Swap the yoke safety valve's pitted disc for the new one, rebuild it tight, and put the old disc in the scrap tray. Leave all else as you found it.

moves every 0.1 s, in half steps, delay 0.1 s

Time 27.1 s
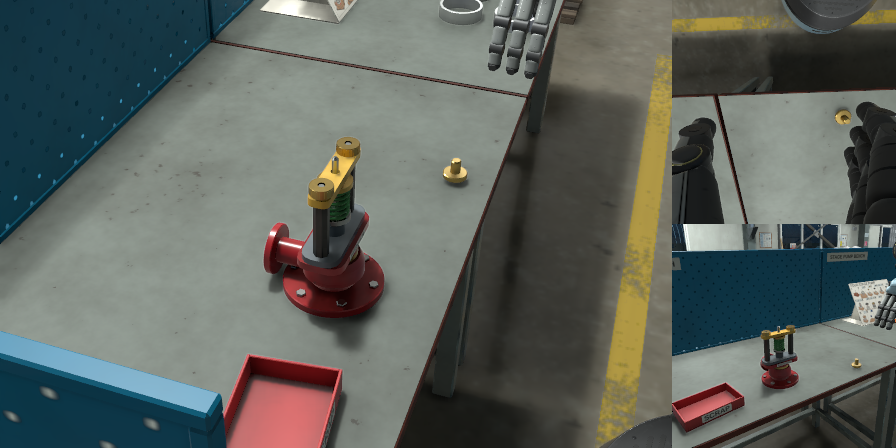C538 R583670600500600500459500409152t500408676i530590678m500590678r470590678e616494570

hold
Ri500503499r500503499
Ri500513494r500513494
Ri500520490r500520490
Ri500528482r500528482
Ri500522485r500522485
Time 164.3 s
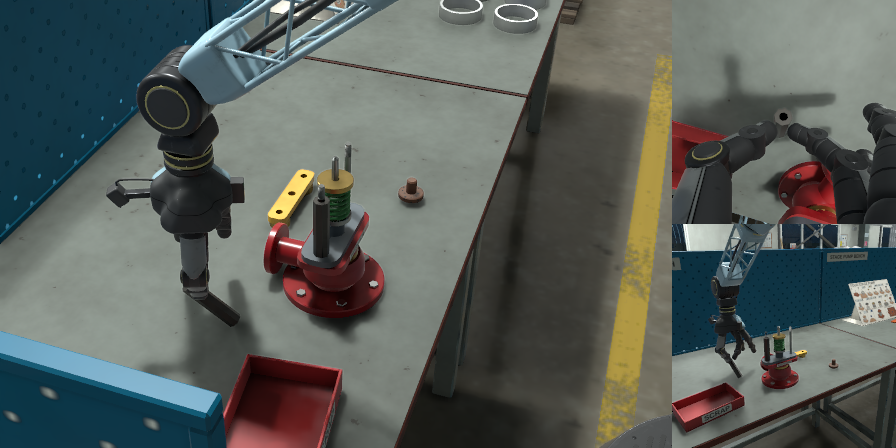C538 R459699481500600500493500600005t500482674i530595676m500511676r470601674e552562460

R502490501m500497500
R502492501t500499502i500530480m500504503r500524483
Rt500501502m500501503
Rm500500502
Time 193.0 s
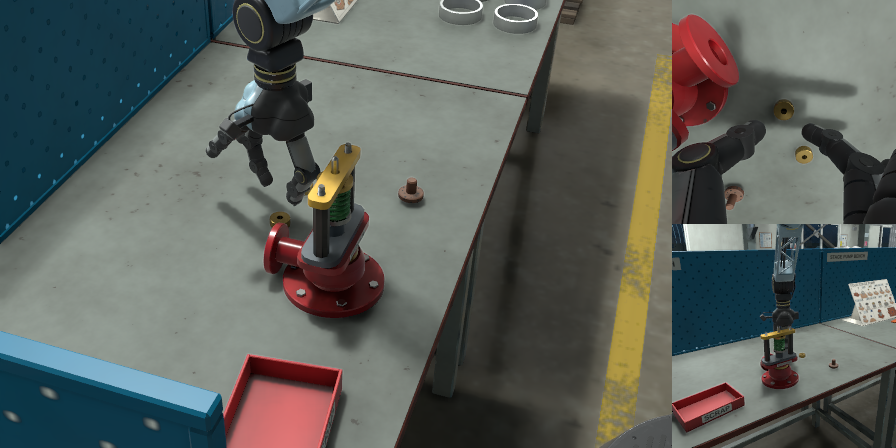C538 R482704538501600501430500572042t500466676i530624657m500531678r470624657e548557483

R501512498499500502500
hold
hold
R501518498
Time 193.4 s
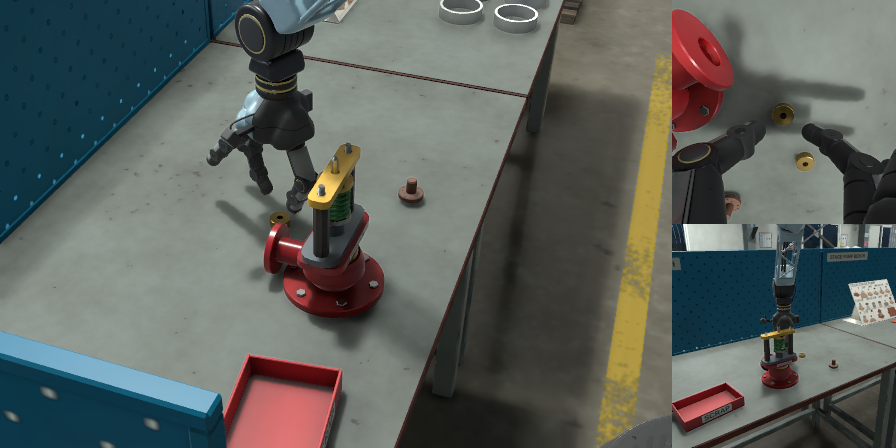C538 R482706538500600500430500572042t500466676i530624657m500531678r470624657e548558484

R502538497e496532499
R501550498
R500544500t500502500m500498500
R500528500t500505500m500495500
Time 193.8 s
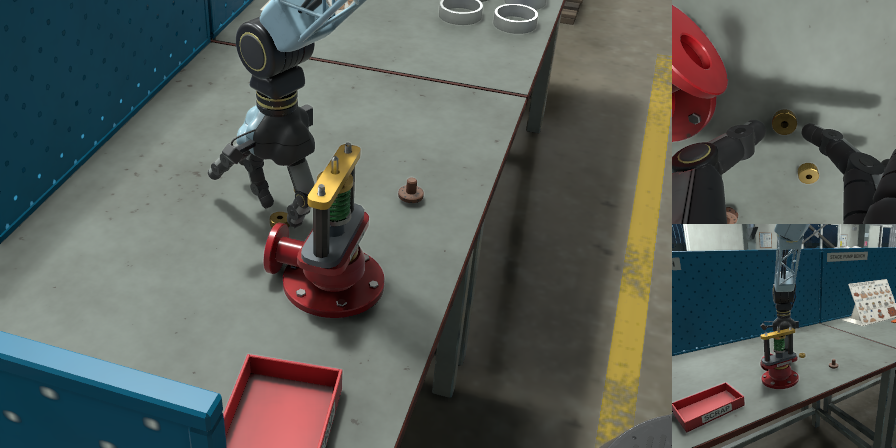C538 R482714538500600500430500572041t500466676i530624657m500531678r470624657e547565485

R502514501
Rt500505500m500495500
R500500500t500505500m500495500
Rt500505500m500495500
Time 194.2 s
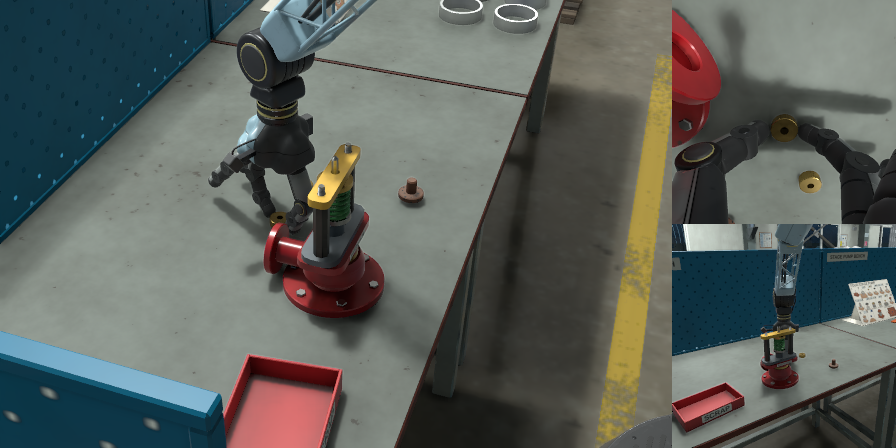C538 R482716538500600500430500572030t500472676i530624657m500526678r470624657e547566485

Rt500501500m500495500
Rt500503499i500499501m500495498r500499501
Rt500506498i500494505m500489496r500495504
Rt500510496i500493506m500485494r500493506
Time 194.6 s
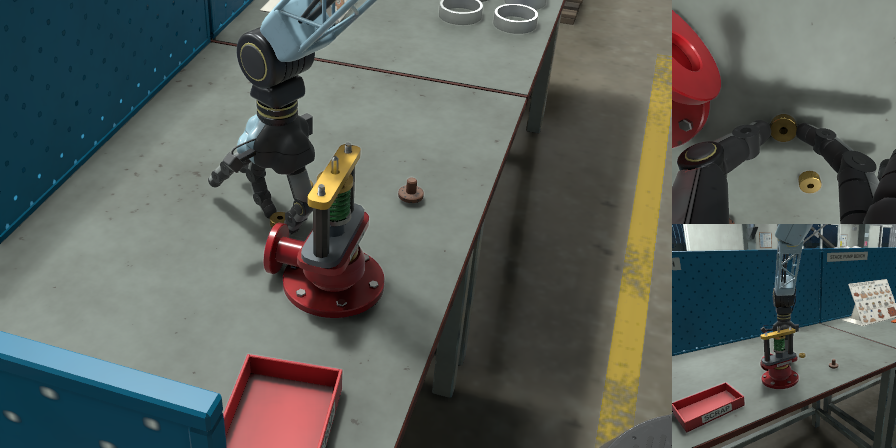C538 R482716538500600500430500572028t500473676i530623658m500524678r470623658e547566485

Rt500510497i500492506r500493506
Rt500511497i500492506r500492506
Rt500510497i500492506r500492506
R500488500i500492505r500492506
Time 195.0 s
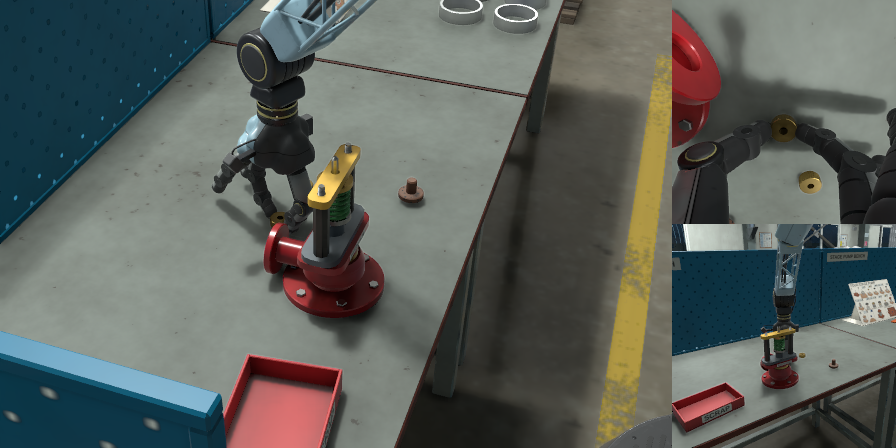C538 R482716538500600500430500572026t500474675i530613666m500523677r470614666e547566485

R501466498i500492505m500485495r500492505
R502436497500498500500i500492505r500492505
R505408496500494500500i500492505r500495503e511428481
R508392493500488500500i500492505r500495503e517414477
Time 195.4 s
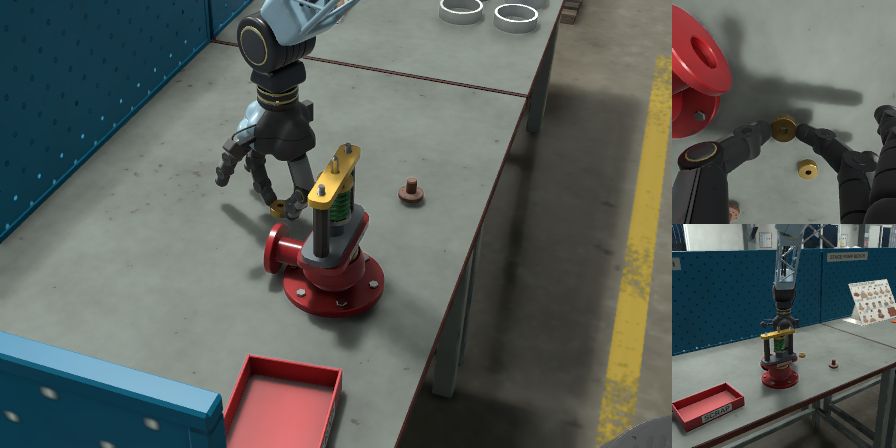C538 R482705537500600500429500571026t500474675i530604672m500523678r470605672e548556483

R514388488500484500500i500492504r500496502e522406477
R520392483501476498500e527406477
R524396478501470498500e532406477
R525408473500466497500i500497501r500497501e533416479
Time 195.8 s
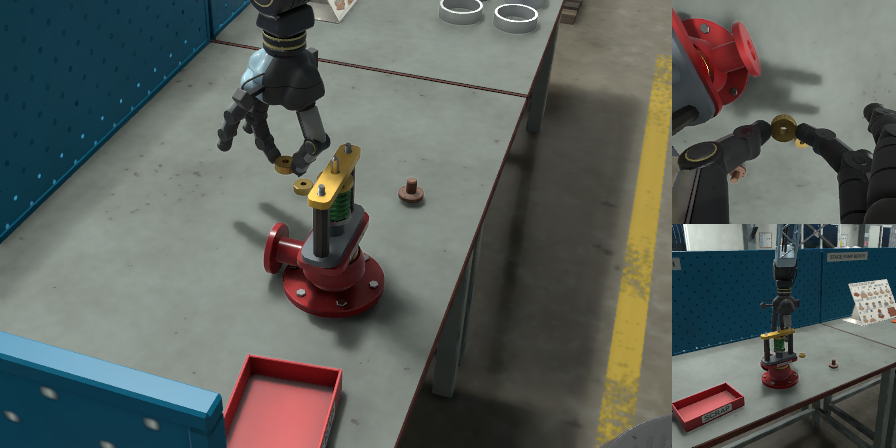C538 R486682534499600501419499558026t500474675i530596676m500523678r470601674e554536478

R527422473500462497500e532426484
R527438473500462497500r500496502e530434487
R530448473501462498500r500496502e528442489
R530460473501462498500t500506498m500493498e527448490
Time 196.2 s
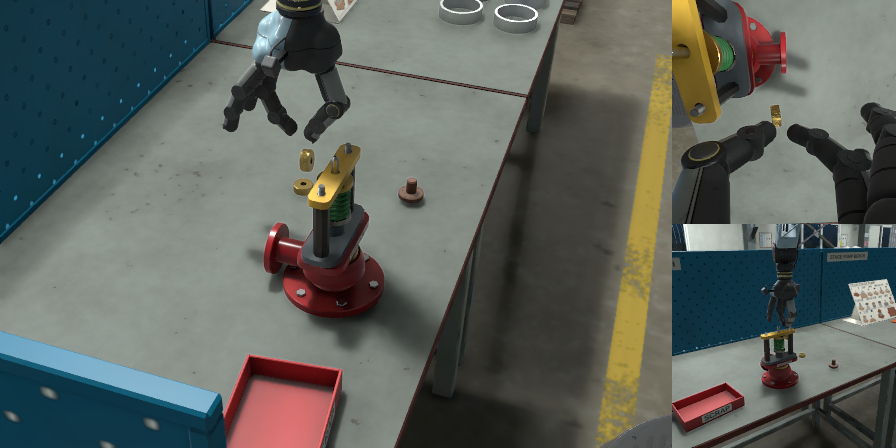C538 R491668528499600501406499535005t500482673i530594676m500510673r470597676e561521476

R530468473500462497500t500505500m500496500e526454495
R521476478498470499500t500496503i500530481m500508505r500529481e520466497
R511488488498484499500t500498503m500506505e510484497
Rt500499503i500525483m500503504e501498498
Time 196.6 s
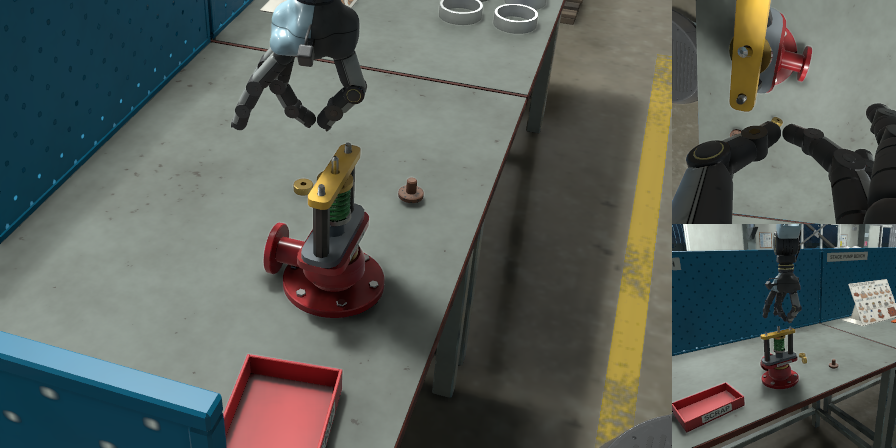C538 R496663524499600500401499515007t500482674i530615665m500513676r470616664e565514475

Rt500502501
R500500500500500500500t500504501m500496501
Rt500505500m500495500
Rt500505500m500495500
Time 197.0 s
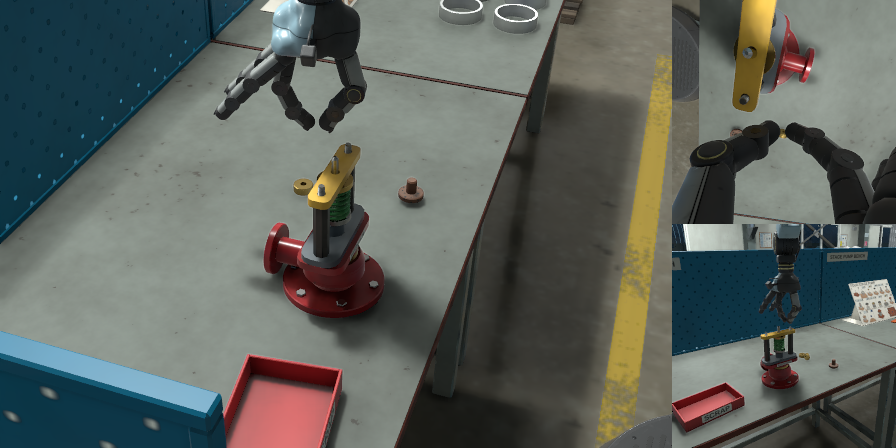C538 R496663524500600500401500514002t500485676i530624657m500510678r470624657e565514475

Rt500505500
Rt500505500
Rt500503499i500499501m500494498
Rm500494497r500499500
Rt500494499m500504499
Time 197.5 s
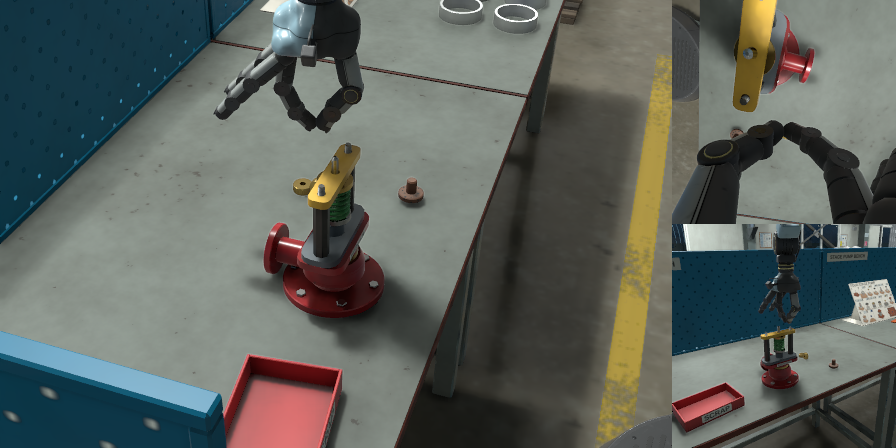C538 R496663524500600500401500514000t500488676i530624657m500508679r470624657e565514475

Rt500483500i500501500m500518500r500501499
Rt500479500i500501499m500523500
Rm500520500
Rm500511500
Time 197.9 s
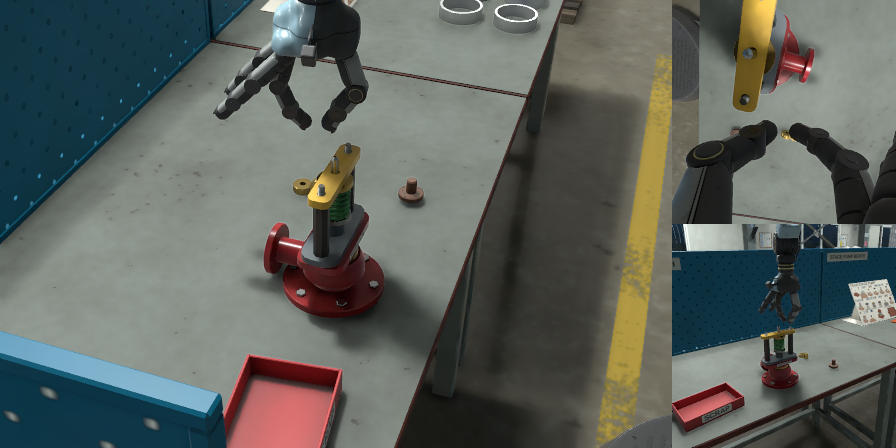C538 R496663524500600500401500514028t500473676i530624658m500524678r470625656e565514475

Ri500503497
hold
R500500507
R499500522500502500500
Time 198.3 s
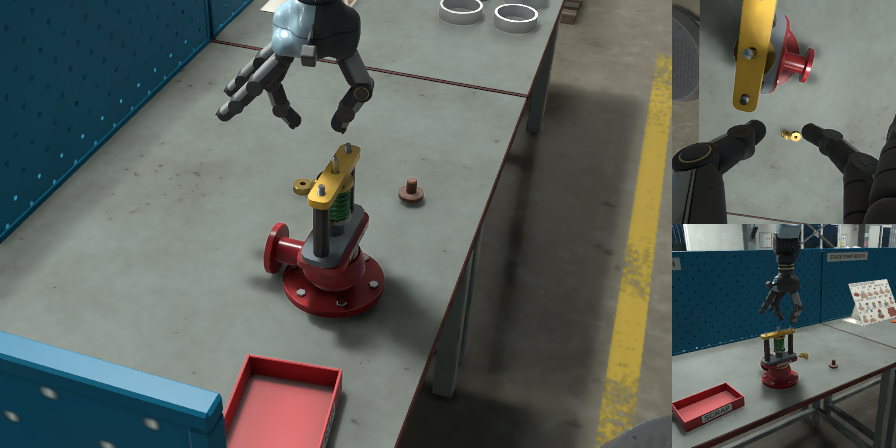C538 R496663524500600500401500514041t500467676i530622660m500531678r470625657e565514475

R497510540500506500500
R494538562500508500500
R494564575500508500500
R493580580500510500500e461568556
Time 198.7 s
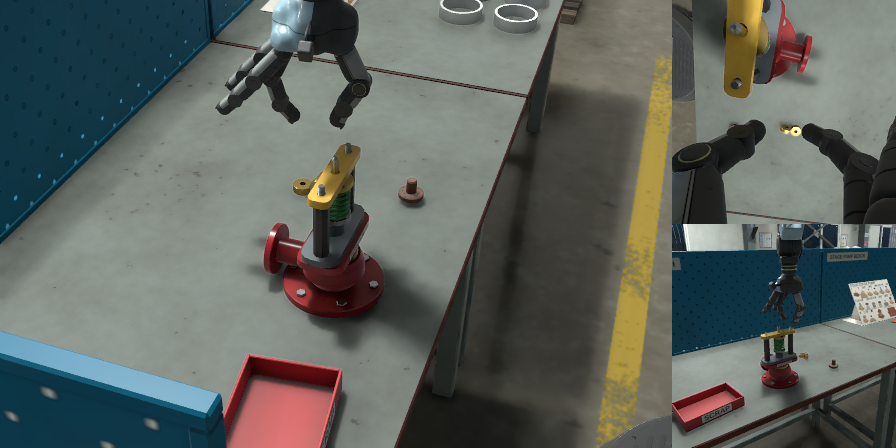C538 R495668533500600500402500518042t500466676i530622659m500531678r470625657e560520483

R493582577500510500500e462574554
R494586572500508500500e467576555
R493588570499508502500e470578557
R495590564500508503500e474578555
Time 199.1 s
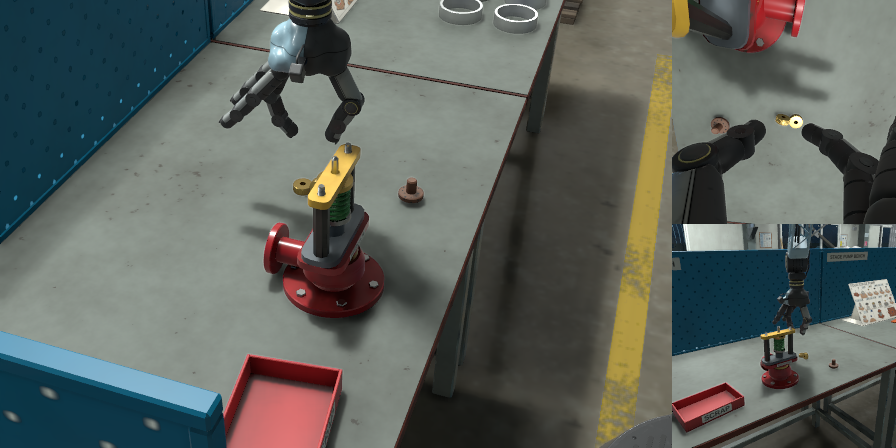C538 R494686549501600500403501524042t500466676i530622659m500531678r470625657e553537494

R497584555502506501500e480572550
R497570538502504501500e485560537
R497550520e490544520
R498524506500502503500
